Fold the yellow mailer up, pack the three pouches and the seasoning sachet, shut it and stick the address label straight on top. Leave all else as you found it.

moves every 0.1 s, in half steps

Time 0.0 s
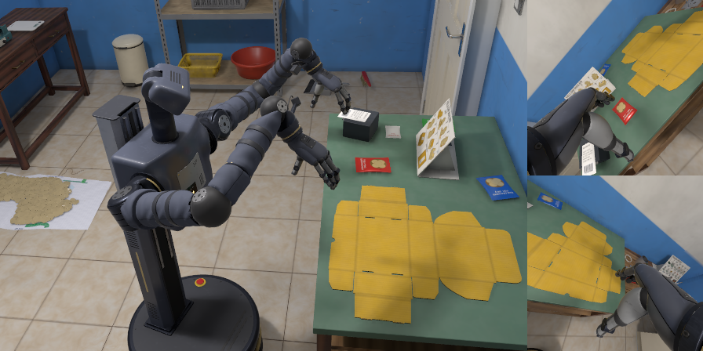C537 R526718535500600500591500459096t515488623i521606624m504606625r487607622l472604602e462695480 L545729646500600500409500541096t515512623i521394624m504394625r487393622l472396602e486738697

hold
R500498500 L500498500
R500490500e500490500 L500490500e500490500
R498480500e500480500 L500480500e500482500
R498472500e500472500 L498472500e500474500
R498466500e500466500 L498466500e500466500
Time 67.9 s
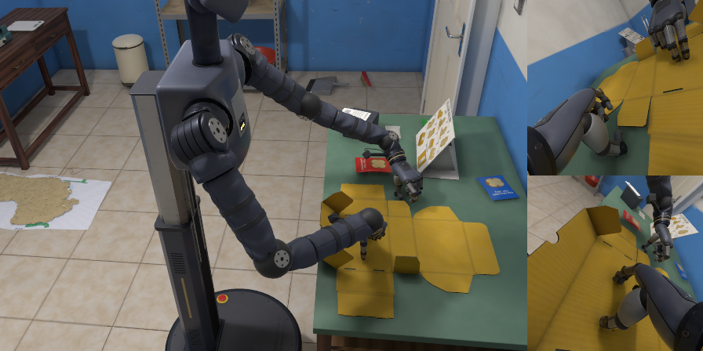C537 R564789538501600501527499596074t515502624i523591626m506591625r491540565l479539558e497729470 L606790588508592461461539584027t517482606i516424607m506457574r490460566l479461559e527721635

L502504500502500500500e500496508
L505504497514500503500
L505504495527502506500
L506504493533504507500
L508504493534504505500
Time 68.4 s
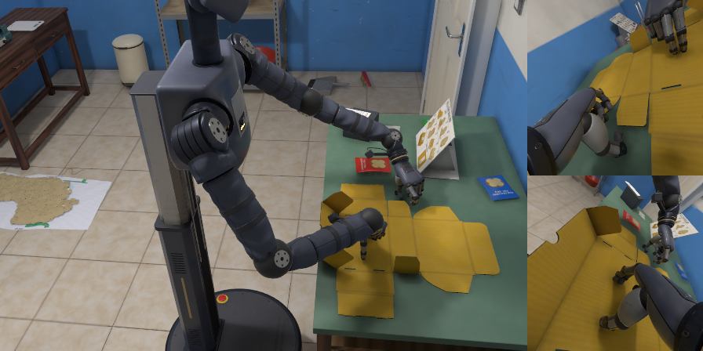C537 R564789538500600501527499596074t515501624i523591626m506591625r491540565l479539558e497729470 L606791588505597477462523589027t516483606i516424607m506457574r490460566l479461559e528718638

L506504493534502505500
L505504495531502507500
L503504495522506504500
L501508494510510502500
L499516494504508503500
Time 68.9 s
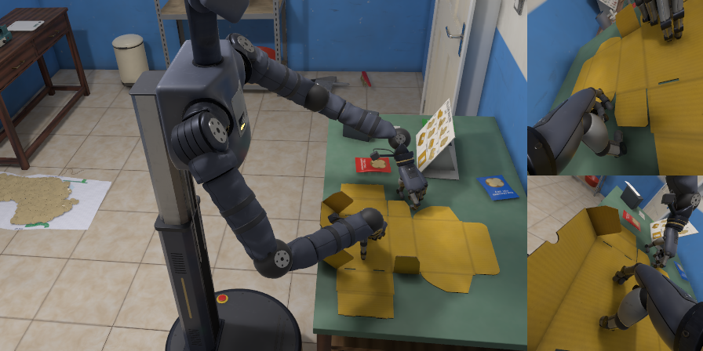C537 R564789538500600501527499596074t515502624i523591626m506591625r491540565l479539558e497729470 L606792587500600499466501594027t516483606i516424607m506457574r490460566l479461559e533714636

L501522494
L502516490
L500510488
L499510485
L499510485i500499501
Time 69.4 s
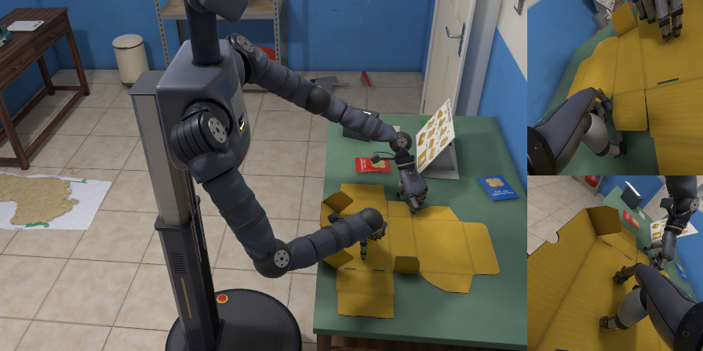C537 R564789538501600501527499596074t515502624i523591626m506591625r491540565l479539558e497729470 L606794585500600500467500594027t515482606i516424607m506457574r490460566l479461559e534714632

L499510487
Lt501500500
hold
Lt502499500i499498501
L500510492498500500500
L499506494492496498500
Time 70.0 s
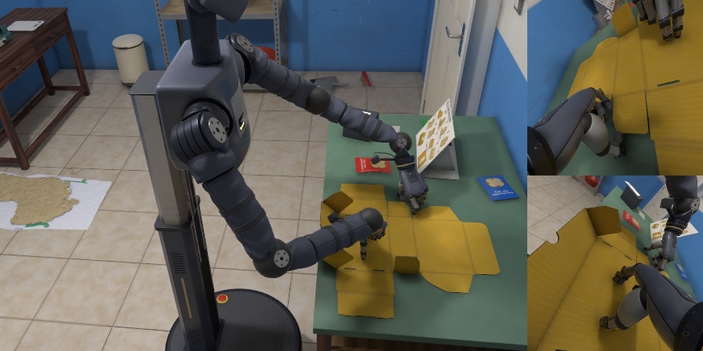C537 R564789538501600501527499596074t515501624i523590626m506591625r491540565l479539558e497729470 L606794585501600499466501594028t515483607i516423608m506457574r490460566l479461559e534714633

L501504494486490499500t503499499
L501500494480492498500
L499496494476496497500i500501500
L500492492474498497500t503499499
L500490492474500497500t503498499
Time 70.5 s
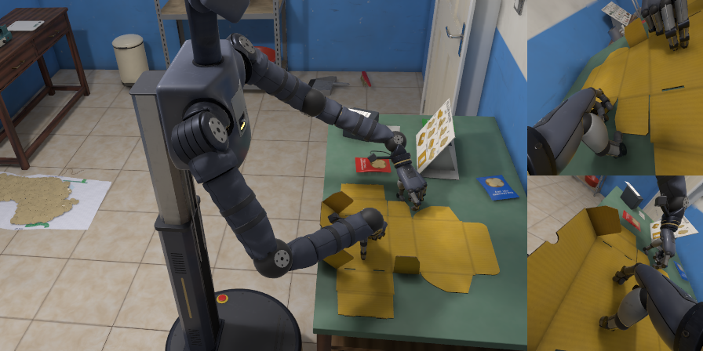C537 R564789538500600501527499596074t515501624i523590626m506591625r491540565l479539558e497729470 L606792585504598481462519591028t515483607i516423608m506457574r490460566l479461559e530718635

L500488492474500497500
L500486490474498497500
L500486490474498497500
L498486489476500499500
L499486487478500499500t503499500
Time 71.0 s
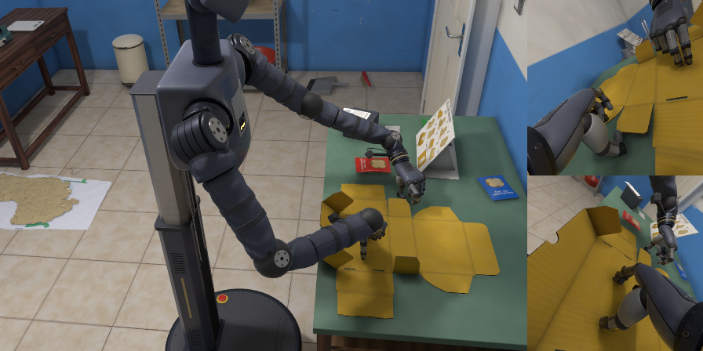C537 R564789538500600501527499596075t516501624i523590626m506591625r491540565l479539558e497729470 L606787584507591460463540584027t515482606i516423608m506457574r490460566l479461559e528720635

L499484487480500500500t504499500
L499484485482500500500
L500488490485498501500
L502502502498498500500
L503516515510500500500
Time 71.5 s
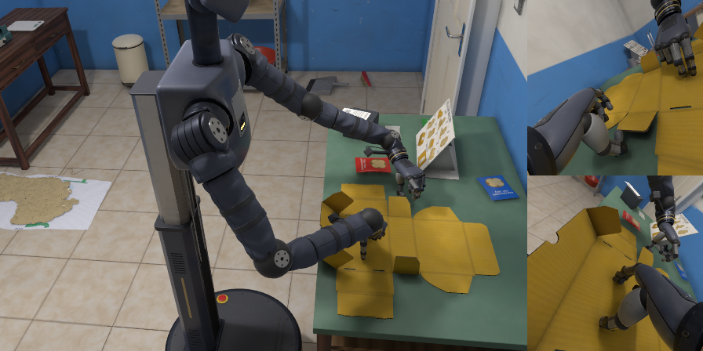C537 R564789538500600501527499596075t516501624i523590626m506591625r491540565l479539558e497729470 L606784584507588452463547580027t518482606i516423608m506457574r490460566l479461559e527721634

L505530517516500499500
L505536513516500499500t501500499
L503526507510500500500t499501500
Lt497501500
hold
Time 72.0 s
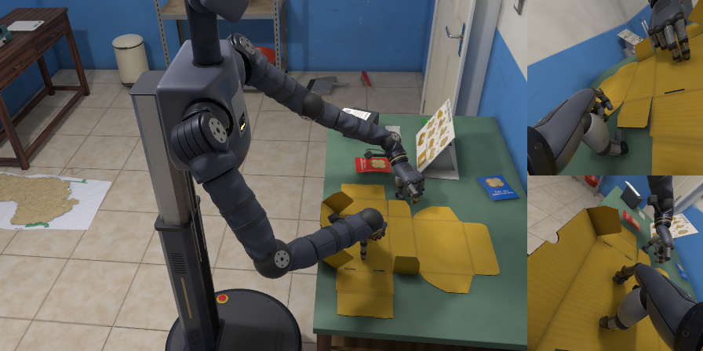C537 R564789538500600501527499596075t516501624i523591626m506591625r491540565l479539558e497729470 L607790587508592461463539584027t517482606i516423608m506457574r490460566l479461559e529720633

L502504500t497501500
hold
L502508492
L503510486
L502510482496500499500
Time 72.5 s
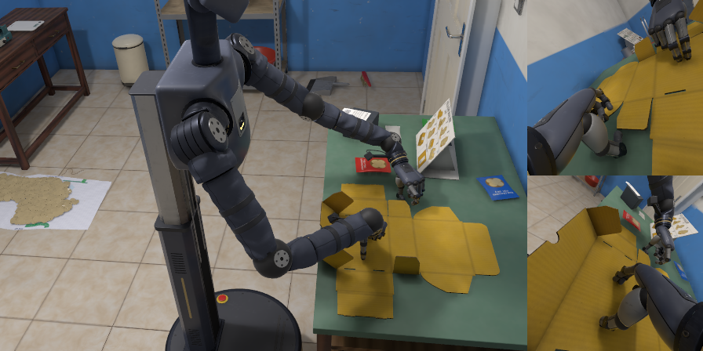C537 R564789538501600501527499596075t515501624i523591626m506591625r491540565l479539558e497729470 L607790585508592461463539584028t515483607i516423608m506457574r490460566l479461559e529720632

L498508479490500498500
L496508479486500497500
L496506479484500499500t501499500
L496494479482500500500t502498500
L497482477479502502500
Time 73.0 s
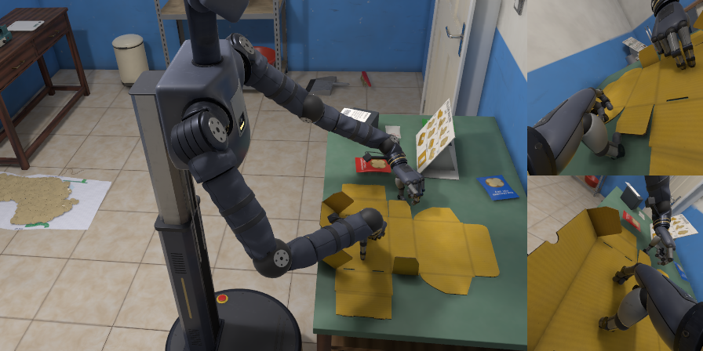C537 R564789538500600501527499596076t516499624i523590626m506591625r491540565l479539558e497729470 L606788583509587451463548579029t512484607i516423608m506457574r490460566l479461559e529721630

L497468475481500504500t505498499e496504511
L494460468484500507500
L491464463490498510500t506499499
L497466467496496511500
L496474460504496511500t502500500
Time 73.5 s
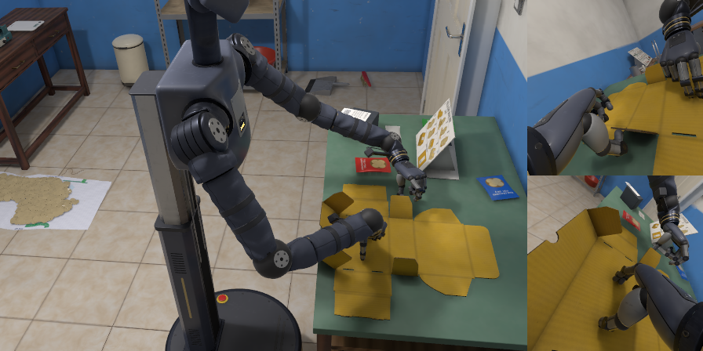C537 R564789538500600501527499596076t517500624i523590626m506592625r491540565l479539558e496729470 L605778574503583445458552575027t518482606i516423608m506457574r490460566l479461559e526722634

L494480452511494508500
L491492445518496504500
L490504441520500500500
L494516440522502501500t499500500
L496526442522500501500
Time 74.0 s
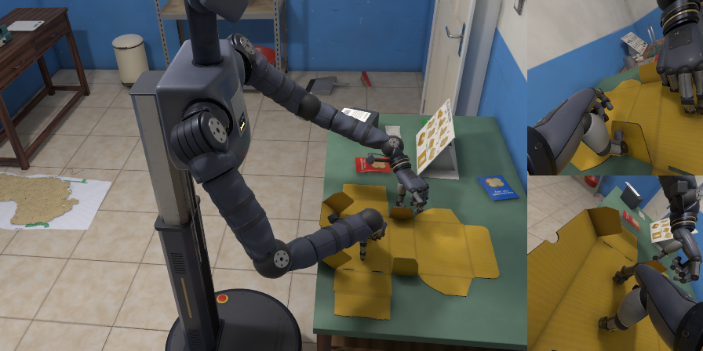C537 R564789538500600501527499596076t517499624i523590626m506591625r491540565l479539558e497729470 L602778560502592460456536582027t518482606i516423608m506457574r490460566l479461559e526721635

L498534449522500501500t499501500
L499540457522502501500t499501500e525488466
L501542467520500502500e521490466
L501540478516500501500e513496466
L501534486510500500500e506500471
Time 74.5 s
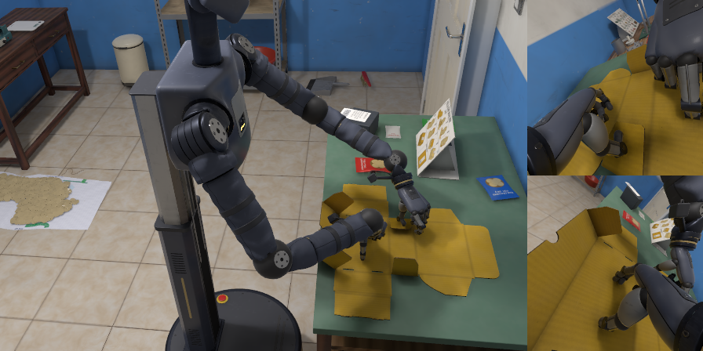C537 R564789538500600501527499596076t517499624i523590626m506591625r491540565l479539558e497729470 L601789551501597477456521587028t516483606i516423608m506457574r490460566l479461559e531719626

L502526492506500499500
L501516496t499500500
L500510500
L502490509494500501500
L504468519487500501500
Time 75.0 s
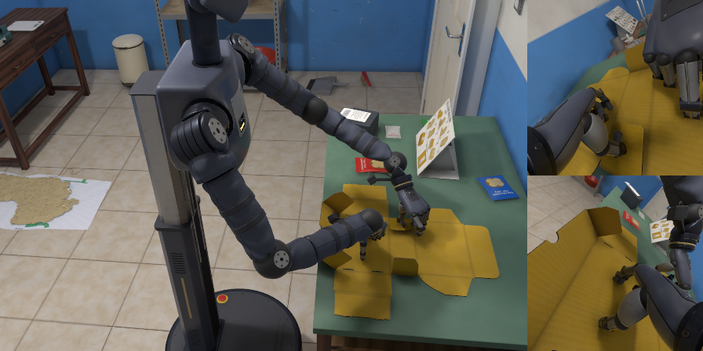C537 R564789538500600501527499596076t517500624i523590626m506592625r491540565l479539558e497729470 L601788551501597477456521587027t516482606i516423608m506457574r490460566l479461559e531719625

L508452532482500500500
L509450545482500500500
L509458555482500498500
L510470559486500499500t501500500
L512482560492500500500
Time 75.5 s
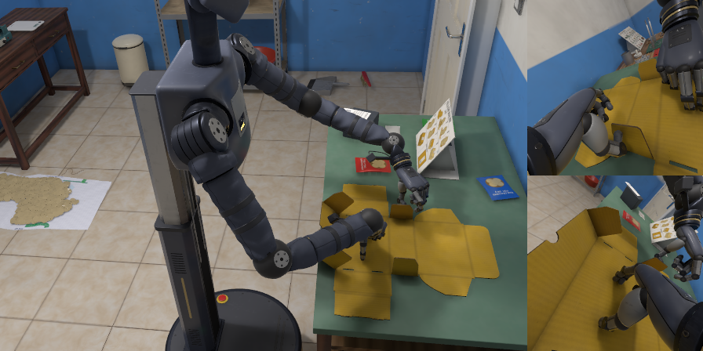C537 R564789538500600501527499596076t517499624i523590626m506591625r491540565l479539558e497729470 L602776564502593463456534583028t516483606i516423608m506457574r490460566l479461559e527719637

L513484554
L510468533e502482531
L506454511500500502500e506476532
L504466501
hold
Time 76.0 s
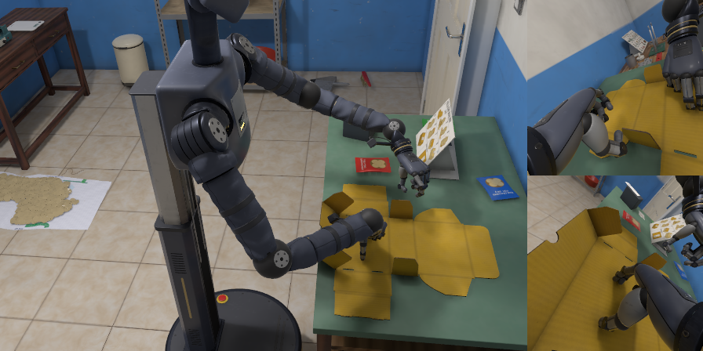C537 R564789538500600501527499596076t517499624i523590626m506591625r491540565l479539558e497729470 L603768570502593462456535583028t516483606i516423608m506457574r490460566l479461559e527716645

hold
hold
L484504536505514497500
L466506573511528494500
L459506589513532495500
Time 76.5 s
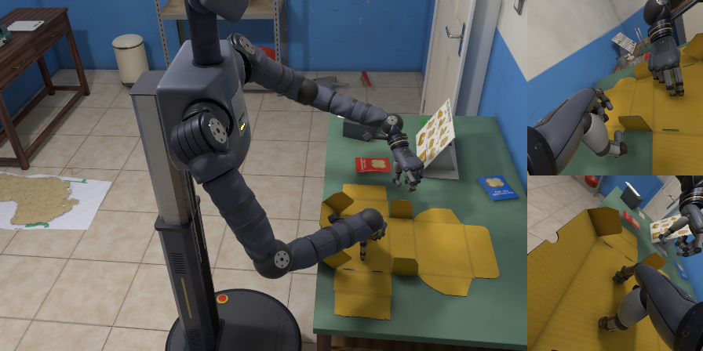C537 R564789538500600501527499596076t517500624i523590626m506592625r491540565l479539558e497729470 L598768580500594467468531590028t516483606i516423608m506457574r490460566l479461560e525714649

L459506589513534497500
L457508587515534495500
L456510583515534495500
L452516576515534495500e484478539
L445522566513534497500e482480537
